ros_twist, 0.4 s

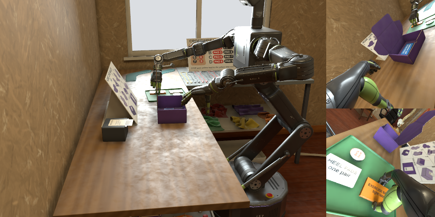R 549 -350 780, 9 -2 -100, 13 99 -1, 50, tips 15 12 124, 24 76 125, 6 78 125, -10 40 60, -21 39 54. L 421 360 920, 21 -14 -97, -79 56 -25, 96, tips 15 13 123, 21 -105 124, 4 -106 125, -13 -107 121, -28 -104 102. Base. Camera 700 1738 1447, -8 -93 -36, -100 10 -2

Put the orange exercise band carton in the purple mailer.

right_twist: {linear: {x: -0.016, y: 0.041, z: 0.116}, angular: {x: 0.01, y: 0.01, z: -0.22}}
right_gripper: {position: 0.035}
right_thumb: {thumb_x: 0.001, thumb_y: 0.003, thumb_z: 0.000}
right_index: {index_x: 0.000, index_y: 0.000, index_z: 0.000}
right_middle: {middle_x: 0.000, middle_y: 0.000, middle_z: 0.000}
right_ring: {ring_x: -0.001, ring_y: 0.003, ring_z: -0.006}
right_little: {little_x: -0.002, little_y: 0.002, little_z: -0.006}
left_twist: {linear: {x: 0.000, y: 0.000, z: 0.000}, angular: {x: 0.00, y: 0.00, z: 0.00}}
left_gripper: {position: 0.096}
left_thumb: {thumb_x: 0.000, thumb_y: 0.000, thumb_z: 0.000}
left_index: {index_x: 0.000, index_y: 0.000, index_z: 0.000}
left_middle: {middle_x: 0.000, middle_y: 0.000, middle_z: 0.000}
left_ring: {ring_x: 0.000, ring_y: 0.000, ring_z: 0.000}
left_little: {little_x: 0.000, little_y: 0.000, little_z: 0.000}
cmd_vel: {linear: {x: 0.000, y: 0.000}, angular: {z: 0.000}}
